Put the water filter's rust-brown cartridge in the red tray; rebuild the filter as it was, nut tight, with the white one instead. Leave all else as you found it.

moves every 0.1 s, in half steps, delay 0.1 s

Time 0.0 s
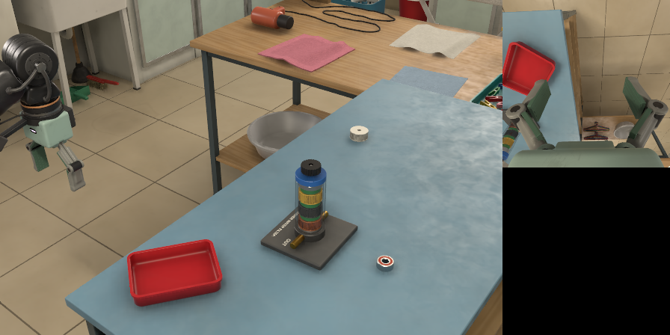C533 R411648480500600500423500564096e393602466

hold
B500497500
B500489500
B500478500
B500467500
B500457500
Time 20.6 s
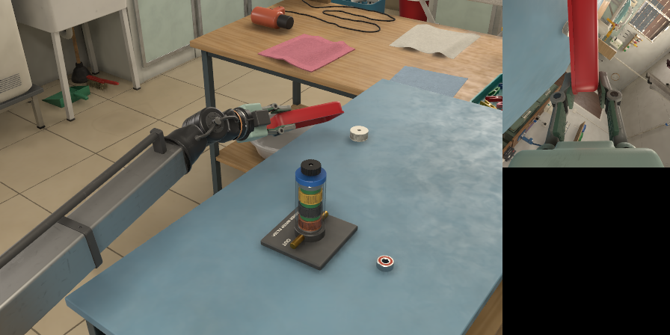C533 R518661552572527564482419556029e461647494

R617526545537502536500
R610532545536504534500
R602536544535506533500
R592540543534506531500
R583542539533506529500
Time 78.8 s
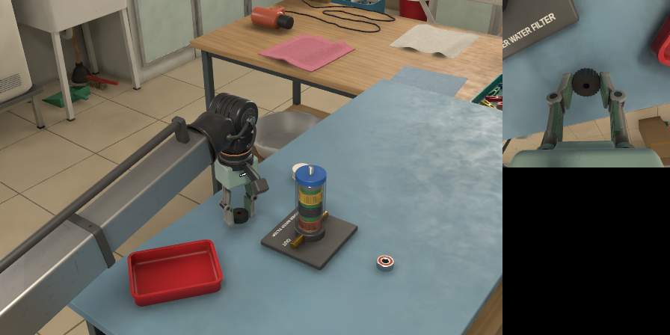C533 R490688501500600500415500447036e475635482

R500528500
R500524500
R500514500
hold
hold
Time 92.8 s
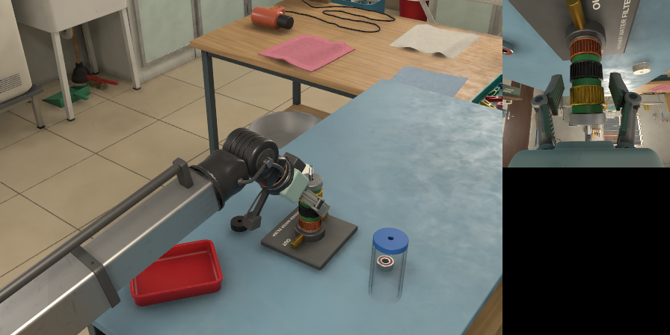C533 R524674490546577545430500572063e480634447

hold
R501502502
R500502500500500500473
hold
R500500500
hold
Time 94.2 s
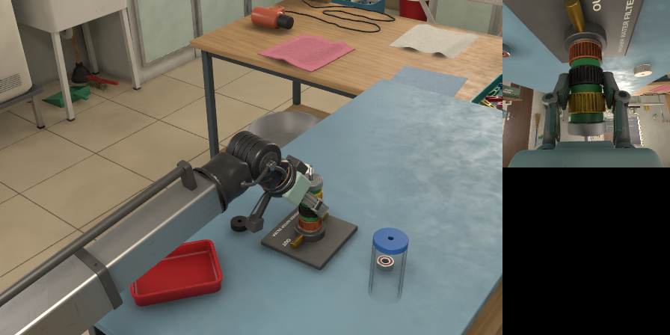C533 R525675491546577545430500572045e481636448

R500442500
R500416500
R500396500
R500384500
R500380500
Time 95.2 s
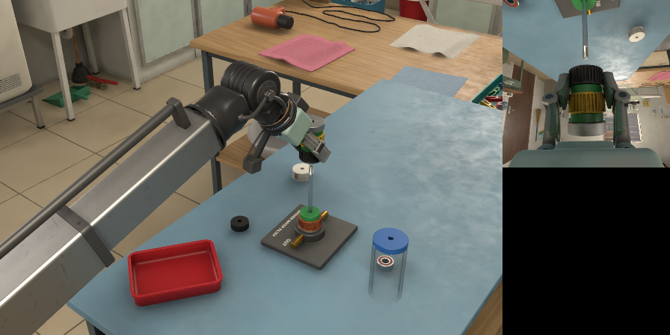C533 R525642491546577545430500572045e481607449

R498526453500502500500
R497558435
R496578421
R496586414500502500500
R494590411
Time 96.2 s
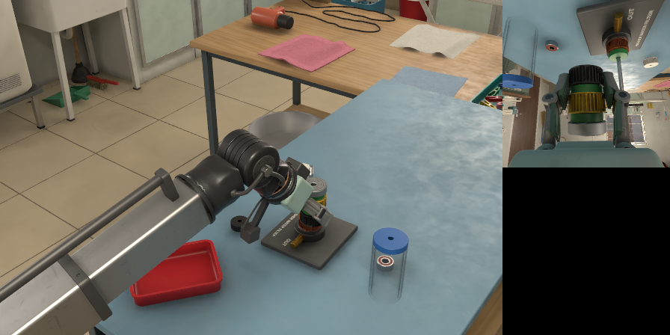C533 R523663465547577544432500573045e478626425

R497596439500502500500
R496594461
R498580480
R499562491
R500536496
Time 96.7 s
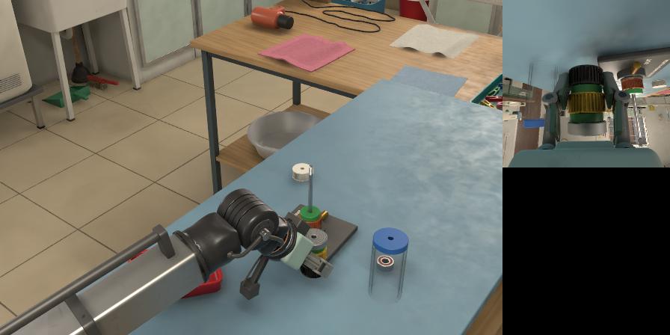C533 R523682454547577544433500574045e476642415

hold
hold
hold
hold
R500508500
R500516500
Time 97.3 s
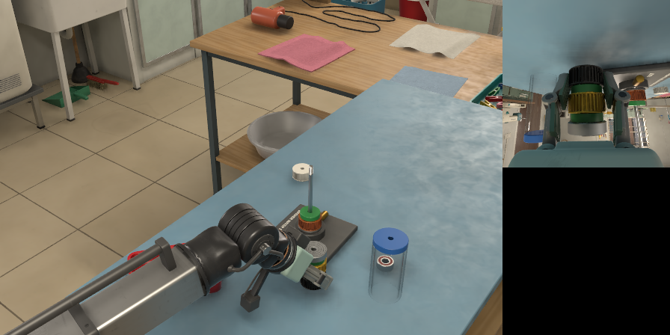C533 R523686454547577543433500574045e476646414

R500524500
R500528500
R500528500
R498524501
hold
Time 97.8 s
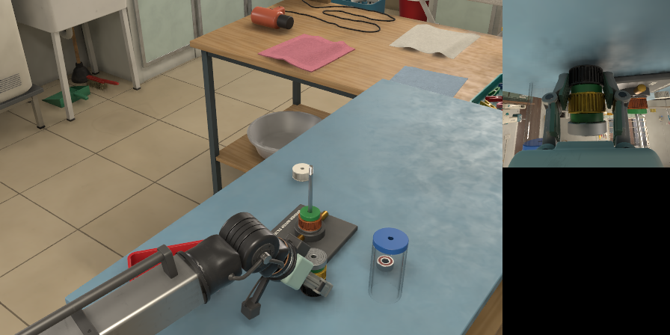C533 R523691454547577543433500574045e476650414

hold
R500502500
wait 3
R500500500500500500518
hold
hold
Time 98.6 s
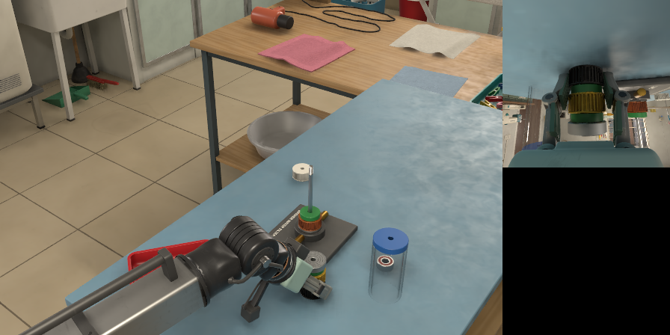C533 R523692454547577544433500574045e476651414

hold
R499500498
R493494492
R483486482
R464470466
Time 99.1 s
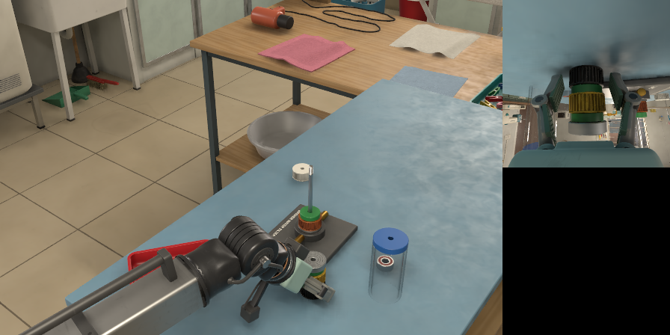C533 R522692453547577543433500574063e475651414

R445456453
R434444458
R432438475
R442434520
R456434563
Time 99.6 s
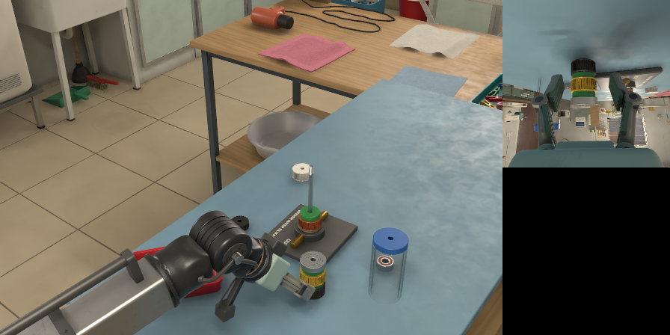C533 R512683447547577544433500574063e466644407

R479436603500498500500
R499440626500496500500
R522446633
R537454634500496500500
R545478624
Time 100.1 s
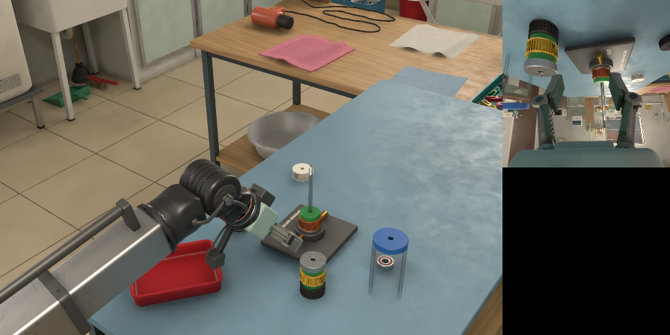C533 R510671467547577544432500573063e464634423

R549502608
R542520580
R532528551
R520520526
hold
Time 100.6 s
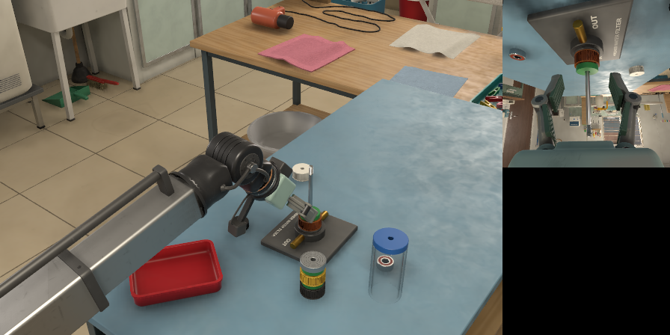C533 R518672484546577544431500572063e473633441

hold
hold
hold
R505508504
R510516508
R517530518
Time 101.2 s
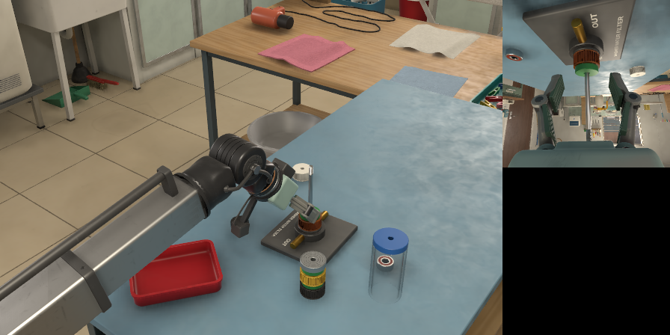C533 R519673485546577545431500572063e475634442

R523540524
R527546526
R527544526
R522536522
R516528516
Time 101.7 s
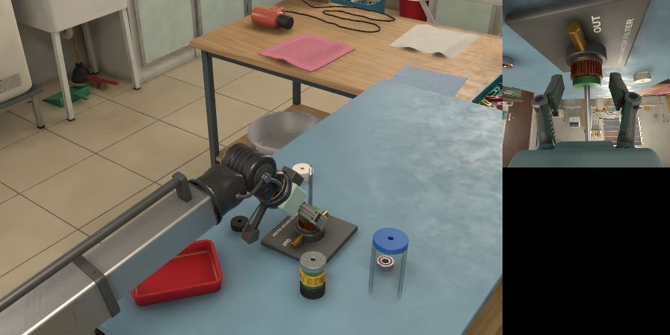C533 R523681489546577545431500572063e479640446

hold
R505508504
hold
R501502502500500500473
R500500500
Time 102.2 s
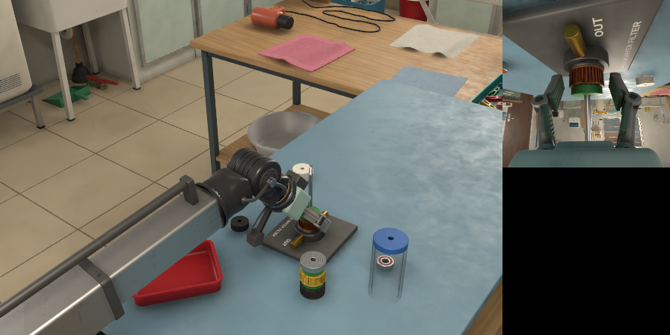C533 R525683491546577545431500572063e481643448

hold
hold
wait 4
R500486500
R500470500
R500440500
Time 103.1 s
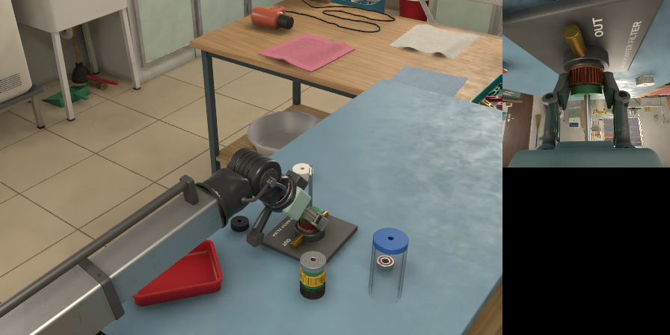C533 R525683491546577545431500572045e481643448

R500412500
R500390500
R500380500
R500374500
R500372500
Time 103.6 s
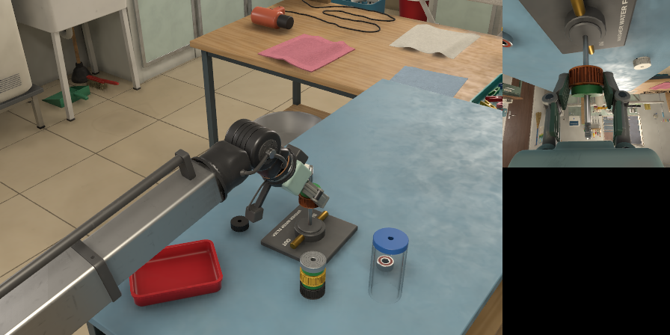C533 R525667491546577544431500572045e481629449

R500372500
R497376499
R488388495
R473410490
R446456478500498500500
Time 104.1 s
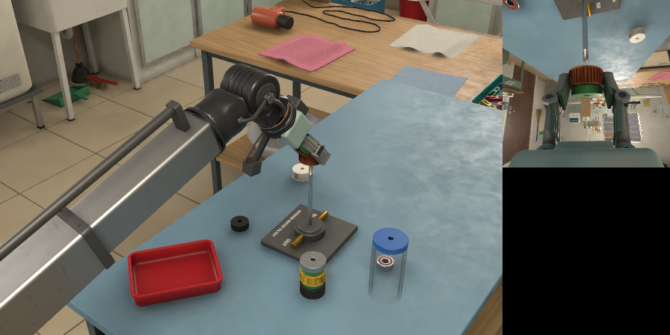C533 R524643491546577545431500572045e481607449

R422500469
R401538461500496500500
R391554457
R385562454500496500500
R384564452
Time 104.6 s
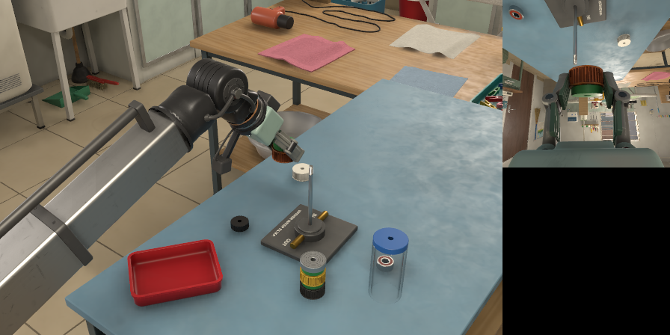C533 R510642485546576545430500571045e468607443

R384566452500496500500
R385564454
R385564454
R385564454498496501500
R383564455
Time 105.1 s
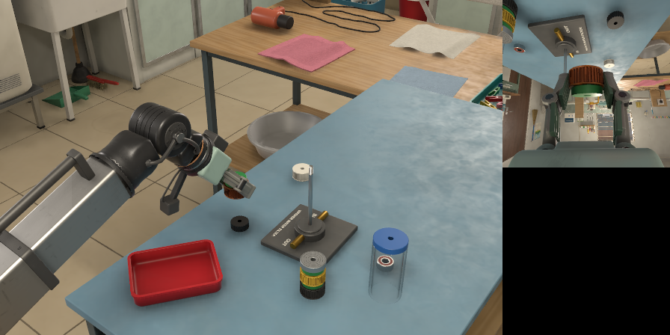C533 R488654476545576546428500570045e447619432

R387566453498496501500
R393570456
R405576461
R427580471501498502500
R448580479
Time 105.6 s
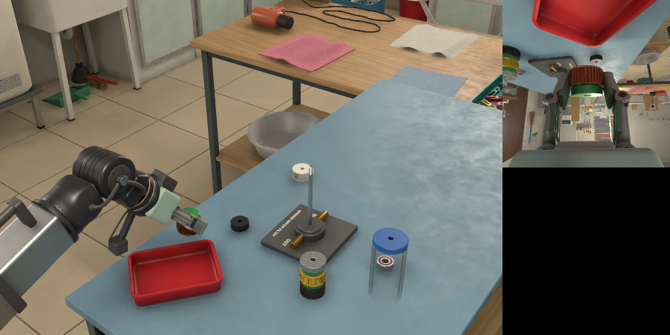C533 R466667468544577547427500568045e427631422

R470570488
R483556494
R492536498
hold
R499508498
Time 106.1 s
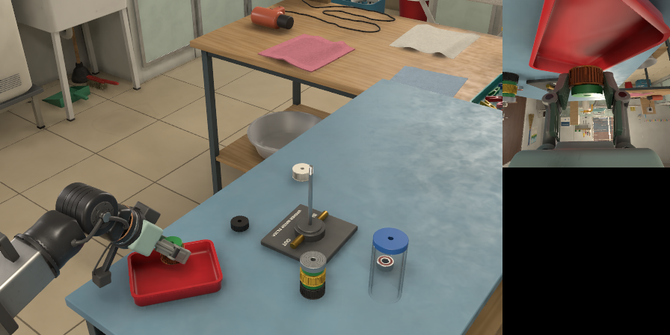C533 R460680465543577547427500568045e420642419

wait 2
R500500500
R500502500
R500512500
R500526500
R500544500
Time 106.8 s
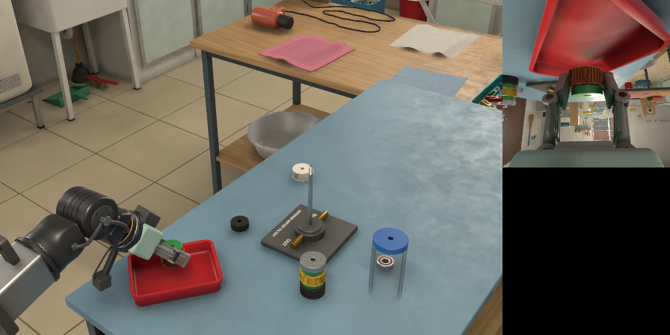C533 R459681465543577547427500568045e420643419

R500554500
R500552500
R500540500
hold
hold
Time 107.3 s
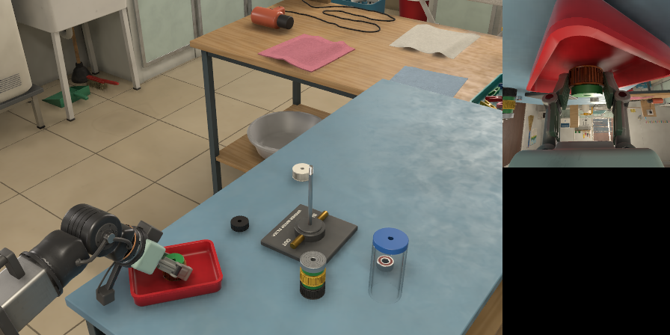C533 R460690465543577547427500568045e420650418

hold
hold
R500502500500500500518
hold
hold
hold
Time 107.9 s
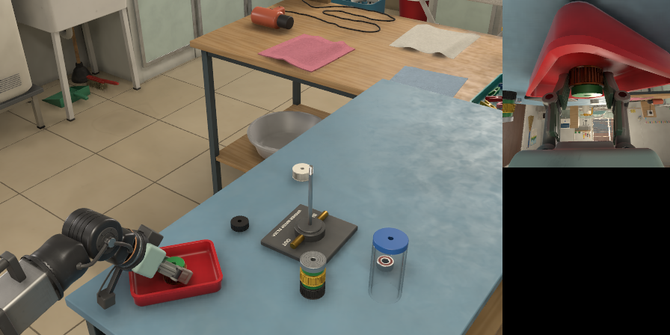C533 R460692465543577547427500568049e420651418

hold
hold
R500496500
R500478500
R500460500
R498452501
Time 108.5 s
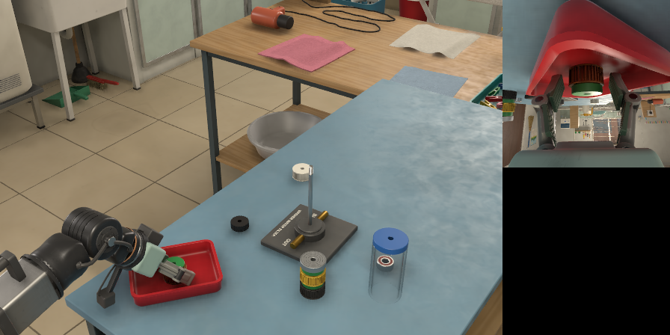C533 R460690465543577547427500568063e420651418

R498458501
R500480500
R500498500
R500508500
R500508500500500500467
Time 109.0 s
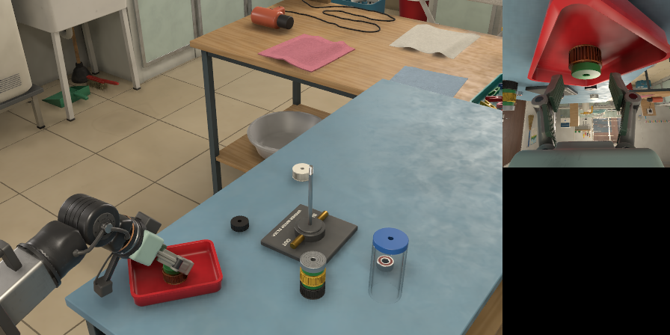C533 R459685465543577547427500568063e420645419

hold
hold
hold
hold
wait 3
R500488500
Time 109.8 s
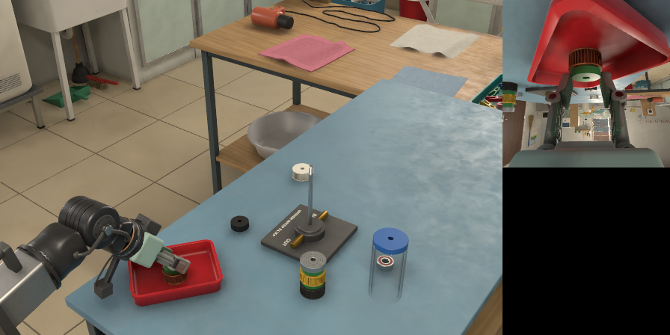C533 R459686465543577547427500568039e420646418

R500474500
R500452500
R502438503
R515446517
R530462536
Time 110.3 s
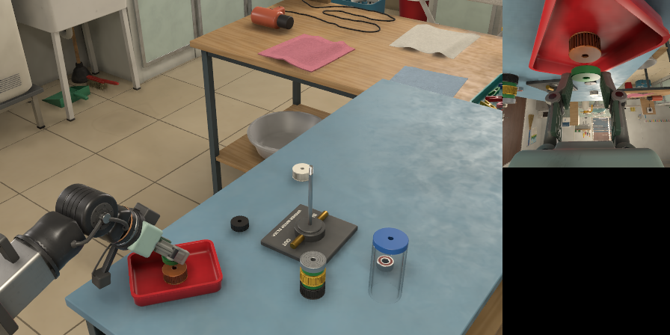C533 R459679465543577547427500568039e420642419

R553482564
R572492588
R584496604
R590500614
R592500618
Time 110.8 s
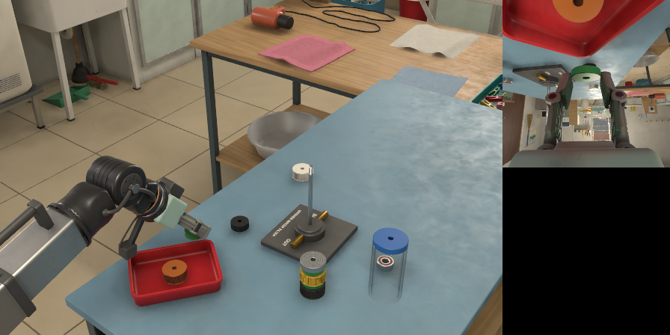C533 R471675479543577547427500568039e430637431

R592500618
R594500617
R594498617
R595500618
R593500619
